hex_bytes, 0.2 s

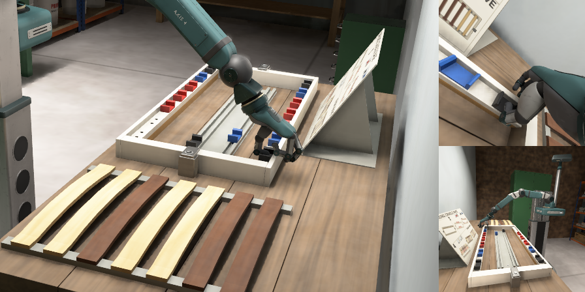R 179 616 1335, 0 100 0, 94 0 -34, 21, tips 17 21 105, 17 72 108, 6 43 74. Base. Camera 649, 3 40 92, 100 -7 0

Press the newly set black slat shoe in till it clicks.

8017FB803800800800C9D800800800800800800800800800800800800
